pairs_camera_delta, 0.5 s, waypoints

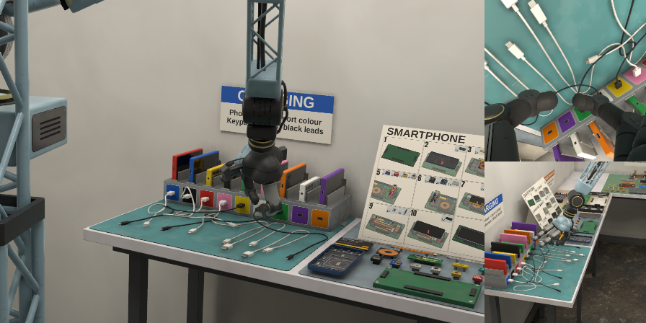R 40 107 1610, -2 81 58, -46 -52 72, 18, tips 0 -22 158, 30 125 157, 0 20 160, -30 125 157. Camera 495, 5 -98 -20

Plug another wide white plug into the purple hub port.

position x=-22 y=+2 z=-41 rotation rx=-14.5 ry=+31.0 rz=+20.4 grip=+1 thumb thumb_x=+0 thumb_y=+0 thumb_z=+0 index index_x=+0 index_y=-1 index_z=+0 middle middle_x=+0 middle_y=+0 middle_z=+1
